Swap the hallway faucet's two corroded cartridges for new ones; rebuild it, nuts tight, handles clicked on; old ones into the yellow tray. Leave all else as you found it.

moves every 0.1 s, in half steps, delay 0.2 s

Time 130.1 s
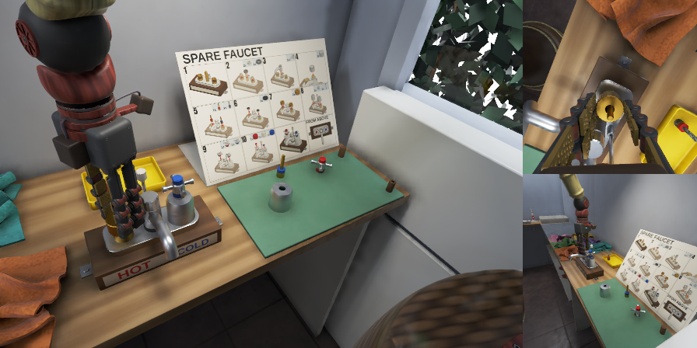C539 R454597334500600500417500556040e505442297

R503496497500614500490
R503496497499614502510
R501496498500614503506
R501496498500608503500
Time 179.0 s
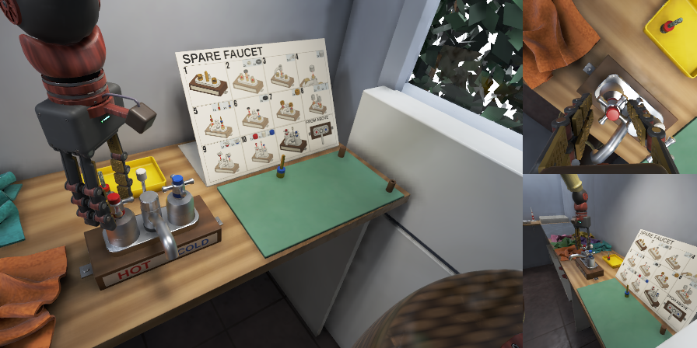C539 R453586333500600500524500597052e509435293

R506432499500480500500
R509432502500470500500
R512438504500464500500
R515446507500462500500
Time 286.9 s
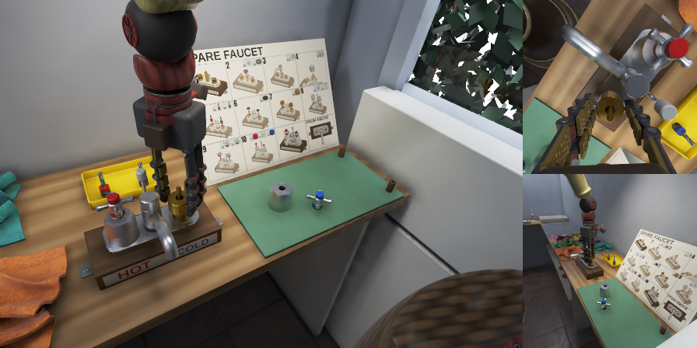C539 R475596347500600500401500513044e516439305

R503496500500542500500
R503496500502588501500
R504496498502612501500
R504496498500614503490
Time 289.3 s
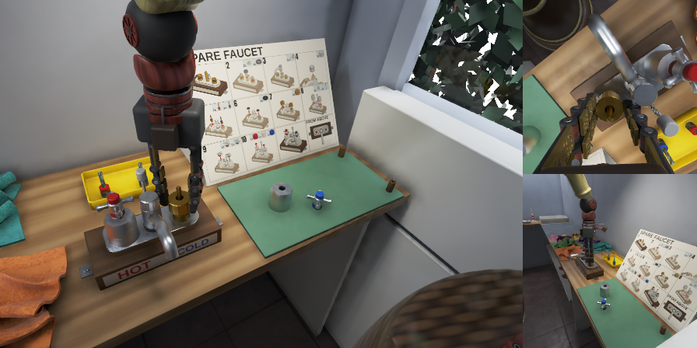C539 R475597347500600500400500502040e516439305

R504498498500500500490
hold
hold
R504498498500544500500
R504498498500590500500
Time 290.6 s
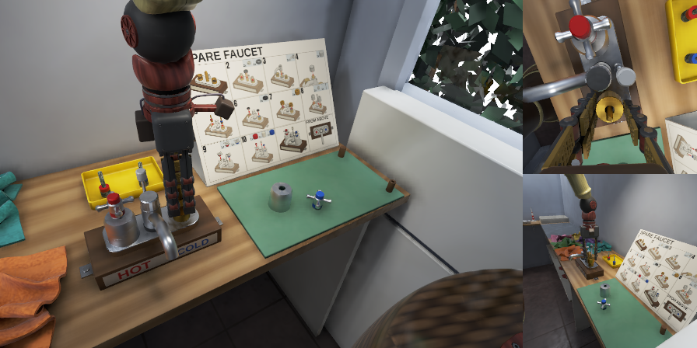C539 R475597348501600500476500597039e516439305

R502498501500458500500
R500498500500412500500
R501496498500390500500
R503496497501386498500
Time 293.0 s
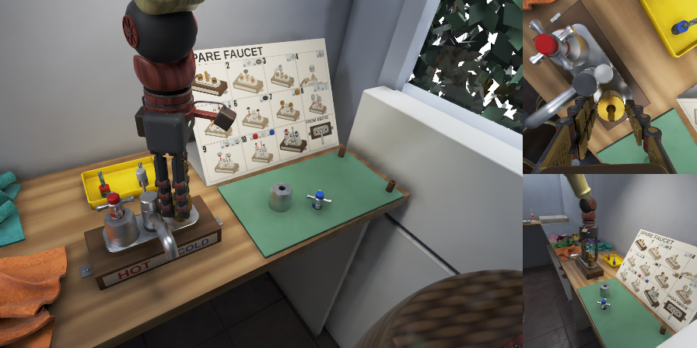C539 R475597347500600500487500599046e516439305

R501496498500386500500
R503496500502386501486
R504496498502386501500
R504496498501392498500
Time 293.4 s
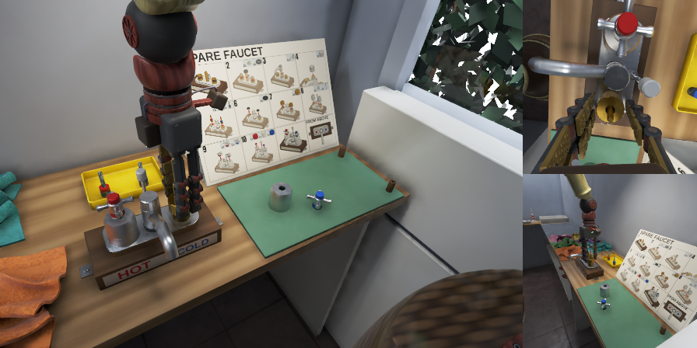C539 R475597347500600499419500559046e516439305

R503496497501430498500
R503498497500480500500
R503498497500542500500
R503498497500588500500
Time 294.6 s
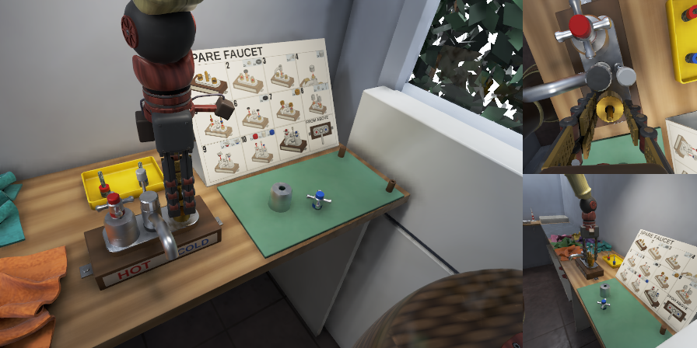C539 R475597348501600500477500597039e516439305

R503496500502460501500
R503496500500414500500
R501496498500390500500
R501496498500386500500
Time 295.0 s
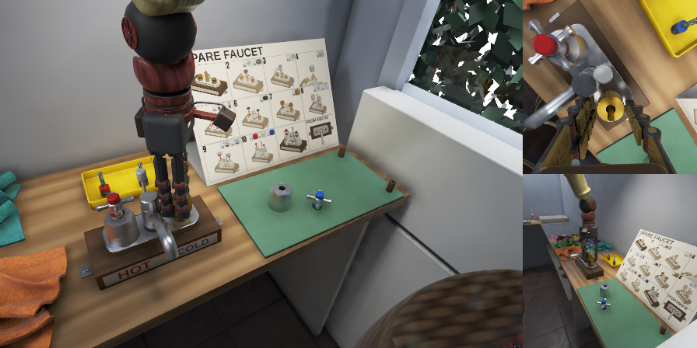C539 R475597347500600500487500599046e516439305

R501496498500386500500
R503496500500384500487
R503496500500384500500
R503498497501394498500
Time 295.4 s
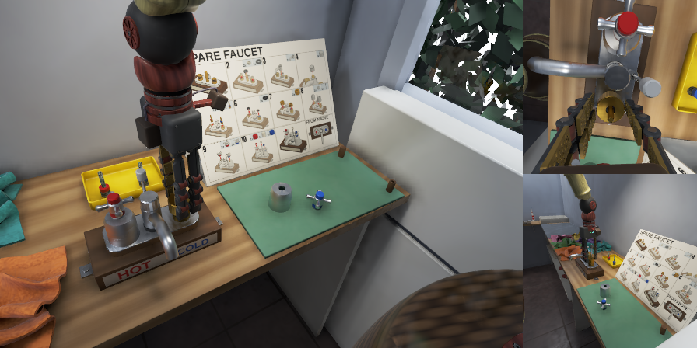C539 R475597347500600500419500559046e516439305

R503496497501432498500
hold
R504496498
hold
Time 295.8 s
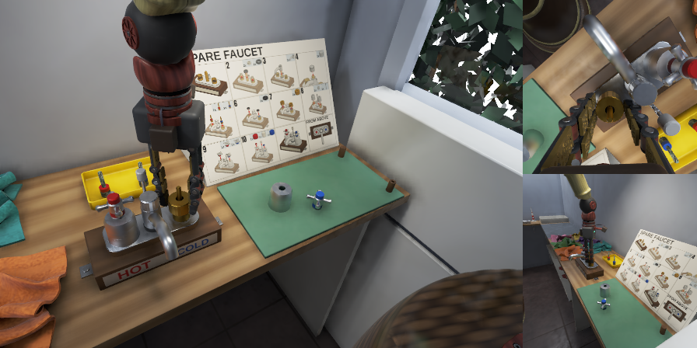C539 R475597347500600500400500502040e516439305

hold
R504496498499544502490
R504496498500590503500
R504496498502612501500
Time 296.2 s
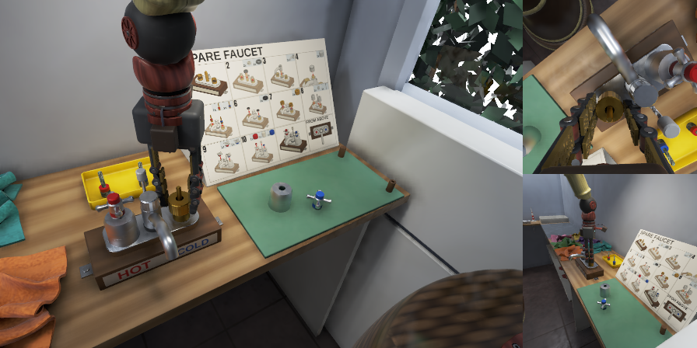C539 R475597347500600500400500502039e516439305

R504496498500614500500
R504496498499616502500
R504496498500616503510
R504496498500616503507
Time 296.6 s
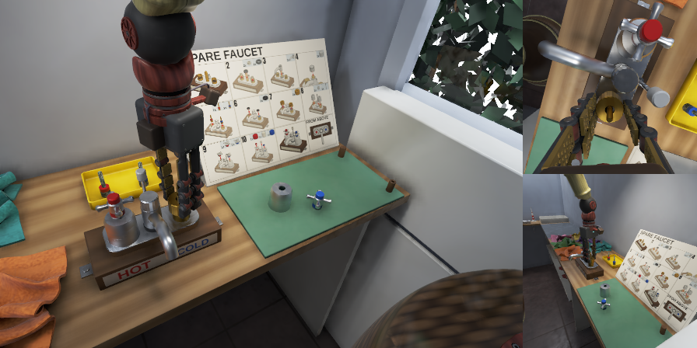C539 R475597347500600500432500573039e516439305

R504496498500608500500
R504496495500570500500
R503496497500522500500
R501496498500460500500
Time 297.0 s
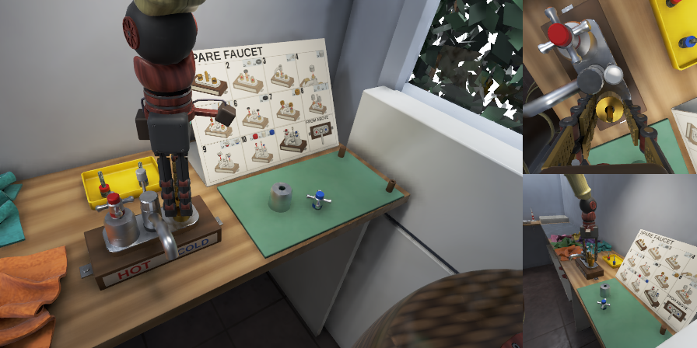C539 R475597347501600500502500600043e516439305

R500498500500414500500
R501498498500390500500
R503496500500386500500
R503496500500386500500
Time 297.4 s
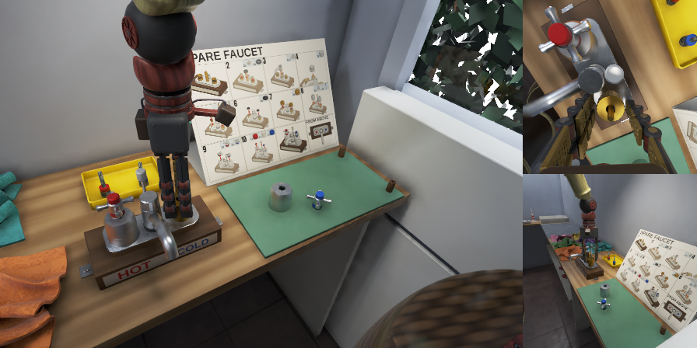C539 R475597347500600500467500595046e516440305

R503496497500386500486
R503496497502386501500
R501496498502394501500
R504496498500432500500
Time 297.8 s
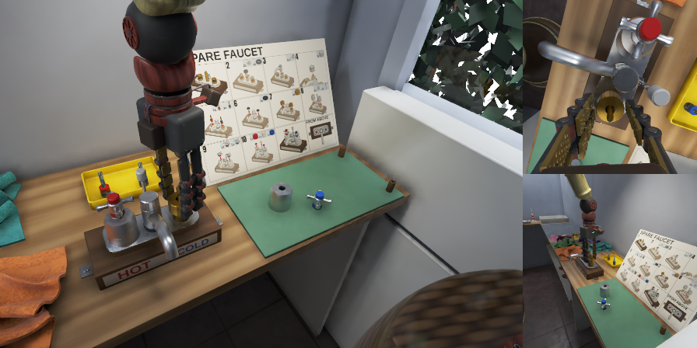C539 R475597347500600500413500550046e516440305

R503498497500480500500
R501496498500540500500
R503496497500586500500
R504496498500610500500
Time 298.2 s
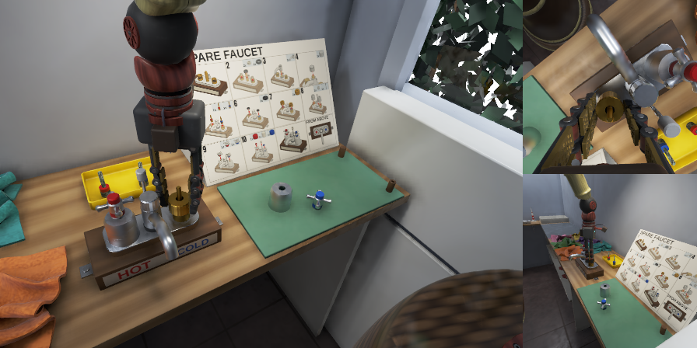C539 R475597347500600500400500503040e516439305

R504496498499614502490
R504496498499614502500
R504496498502616501510
R504496498502616501506
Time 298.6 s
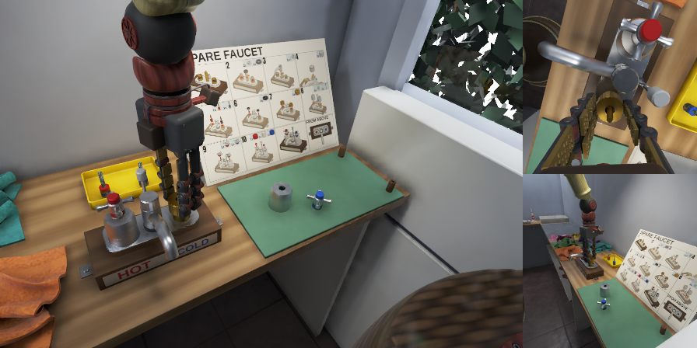C539 R475597347500600500432500573039e516439305

R504496498500606503500
R504496498500568503500
R504496498500520500500
R501496498500460500500
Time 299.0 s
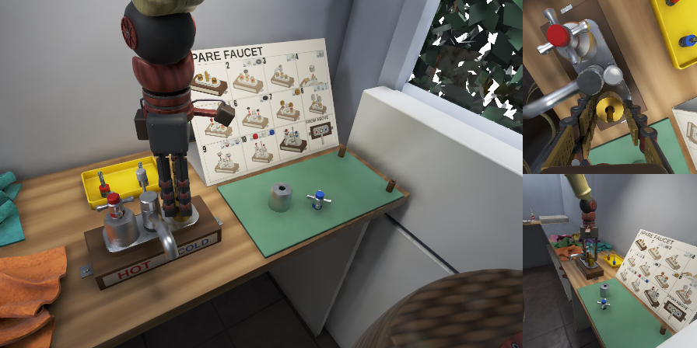C539 R475597348500600500502500600041e516439305

R500498497500414500500
R501498498500390500500
R503498500500386500500
R503496500502386501500
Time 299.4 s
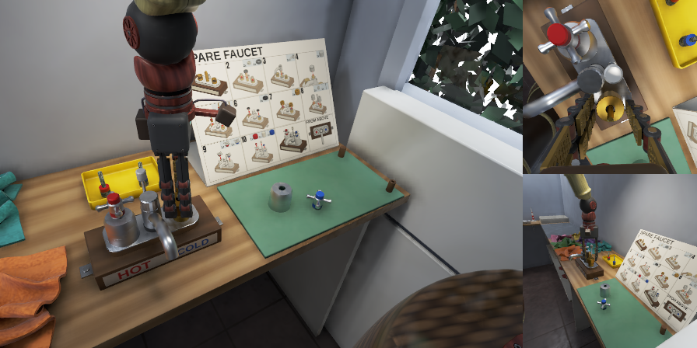C539 R475597347500600500468500595046e516440305

R503496497502386501487
R503496497501386498500
R503496497501392498500
R501496498500430500500
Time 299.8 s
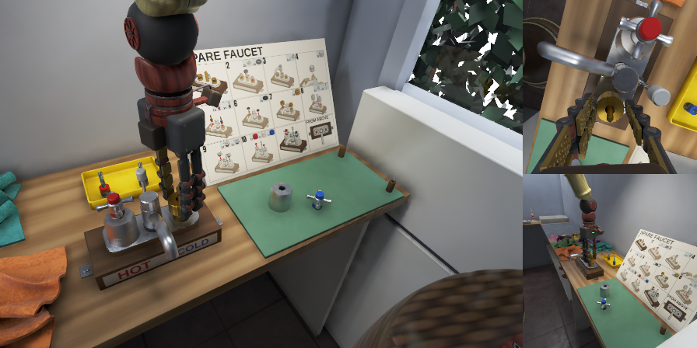C539 R475597347500600500414500550046e516440305

R503496500500480500500
R504496498500542500500
R504496498502588501500
R504496498500610500500
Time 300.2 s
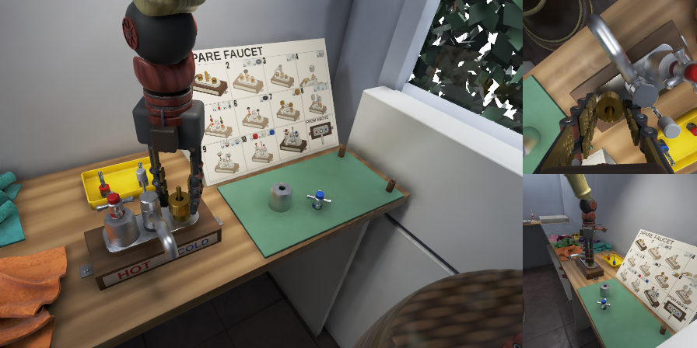C539 R475597347500600500400500503040e516440305

R504496498499614502490
R504496498499614502500
R504496498502614501510
R504496498502616501507
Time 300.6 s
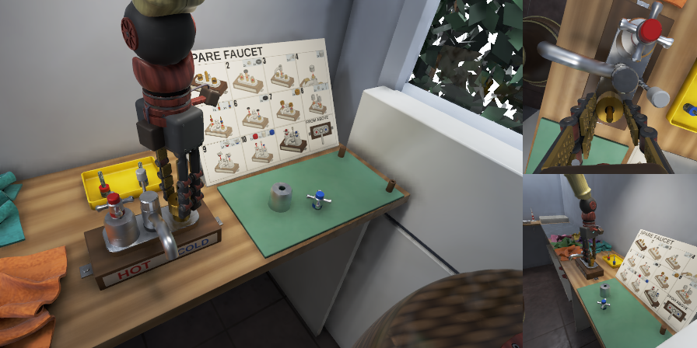C539 R475597347500600500432500573039e516440305

R505496497502608501500
R505496497499570502500
R501496498500518500500
R500498500500458500500
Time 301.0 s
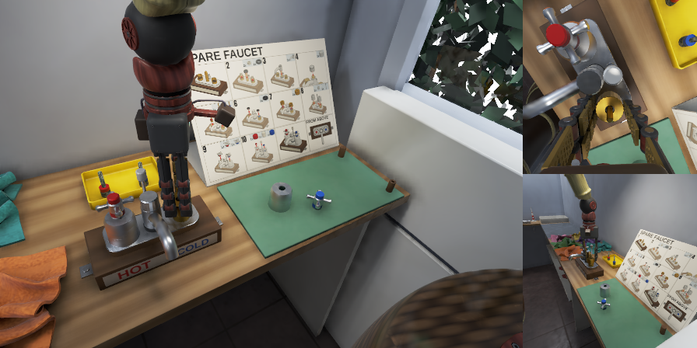C539 R475597347500600500496500600043e516440305

R501498498500414500500
R501498498500392500500
R501496498502386501500
R503496497502384501500
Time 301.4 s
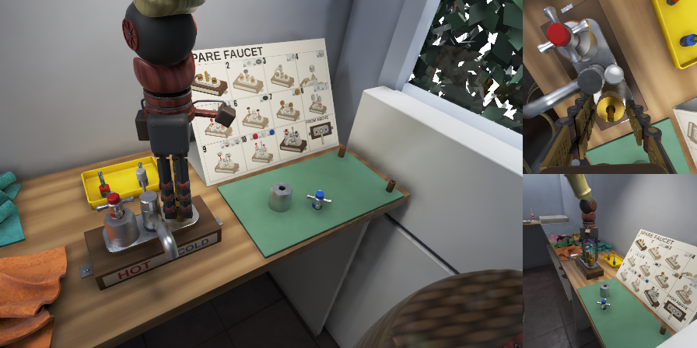C539 R475597347500600500468500595046e516440305

R504496498500386500486
R503496500501386498500
R501496498501394498500
R503496497500432500500
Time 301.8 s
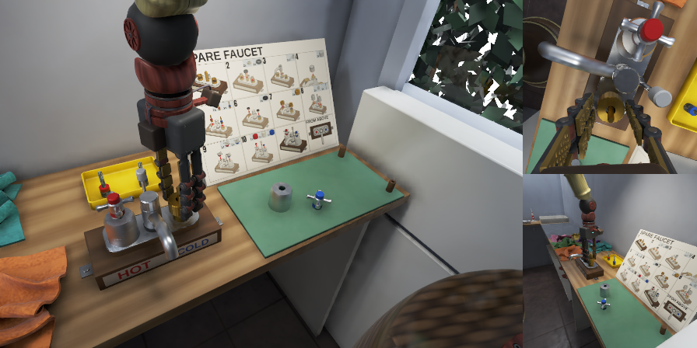C539 R475597347500600500413500550046e516440305

R503496497500472500500
hold
hold
R503496500500546500500
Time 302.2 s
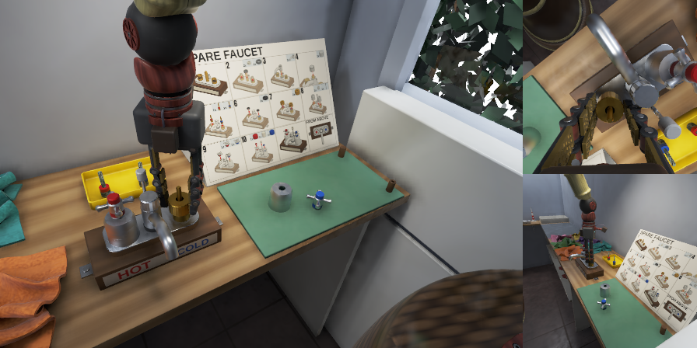C539 R475597347500600500400500501040e516440305

R503496500499592502490
R503496500499614502500
R504496498500614503500
R504496498502614501500
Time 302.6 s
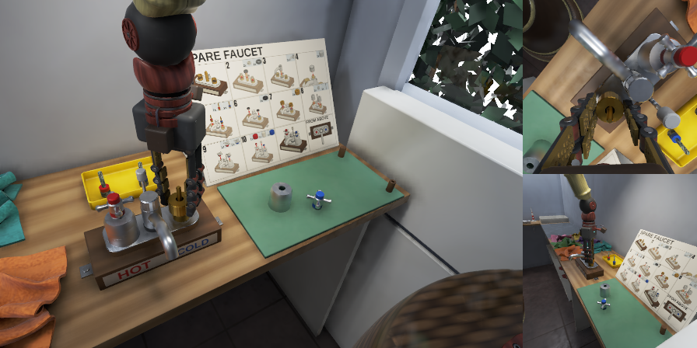C539 R475597347500600500405500532039e516440305

R504496498502614501510
R504496498502614501507
R504496498502606501500
R505496497502568501500
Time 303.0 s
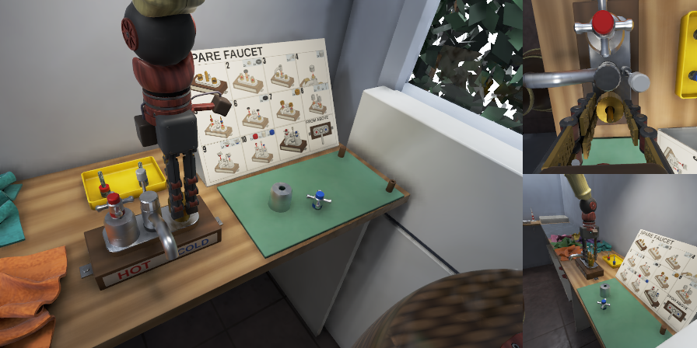C539 R475597347500600500467500594039e516440305

R505496497502520501500
R501496498500460500500
R500498500500414500500
R500498500500390500500
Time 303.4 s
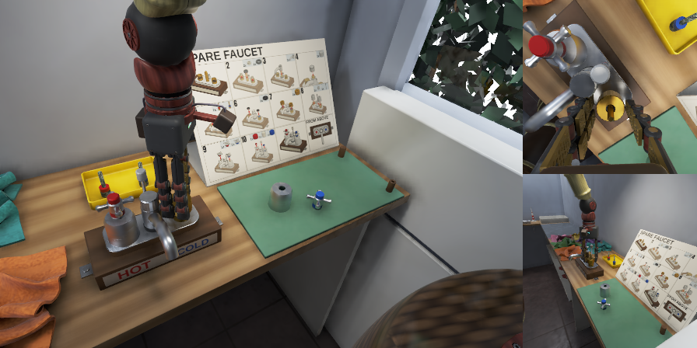C539 R476597347500600500506500600046e516440305

R503498497500386500500
R503496497500386500500
R504496498500386500486
R503496500500386500500
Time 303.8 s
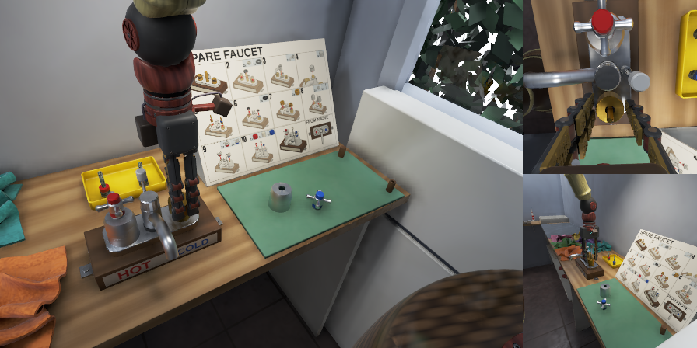C539 R475598347500600500441500580046e516440305

R501496498502392501500
R501496498502430501500
R503496497500480500500
R504496498500542500500
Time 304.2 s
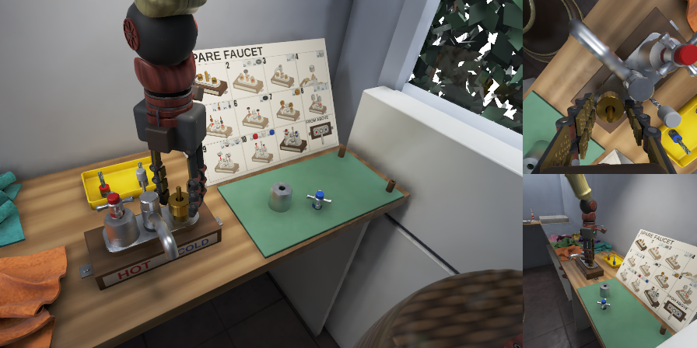C539 R475598347500600500400500506041e516440305

R504496498500588500500
R504496498500610500500
R504496498500614500490
R504496498499614502500
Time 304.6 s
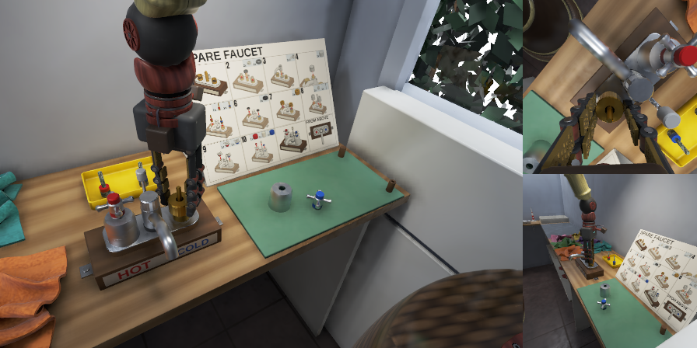C539 R475598347500600500409500541039e516440305

R504496498499614502510
R504496498500614500507
R503496497500608500500
R504496495500570500500
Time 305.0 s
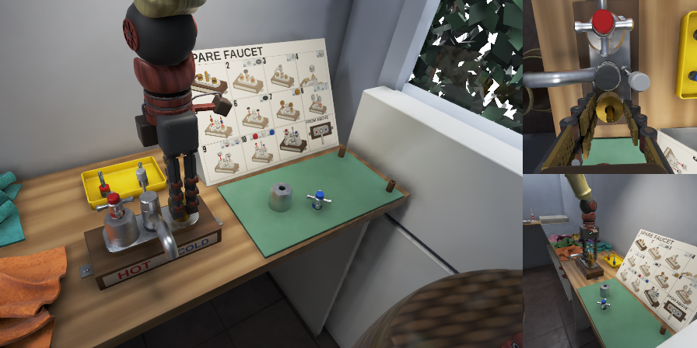C539 R475598348500600500467500594039e516440305

R503496497502520501500
R503496500500458500500
R503496500500412500500
R500498500500390500500
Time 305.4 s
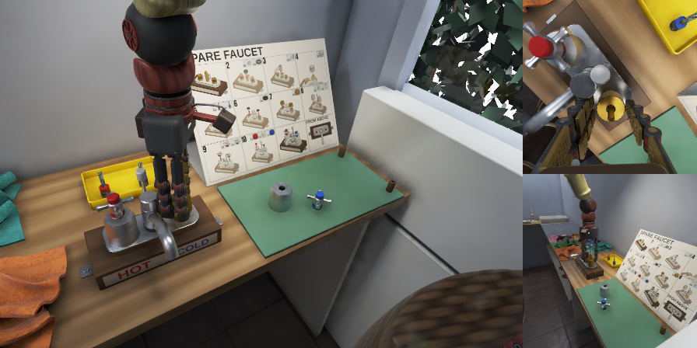C539 R475598347500600500506500600046e516440305

R501498498500386500500
R501496498500386500500
R504496498500386500486
R504496498500386500500
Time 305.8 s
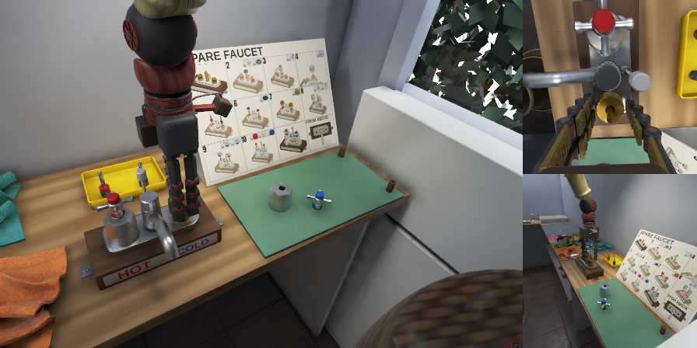C539 R475598347500600500440500580046e516440305

R503496497500394500500
R501496498502432501500
R501496498502480501500
R504496498500540500500
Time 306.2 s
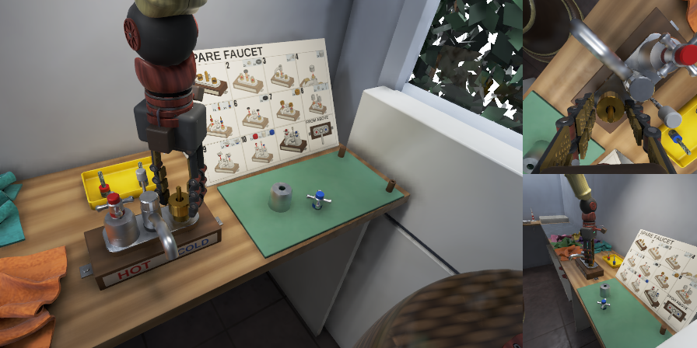C539 R475598347500600500400500507041e516440305

R504496498500586500500
R504496498500610500500
R504496498500616500490
R504496498499614502500
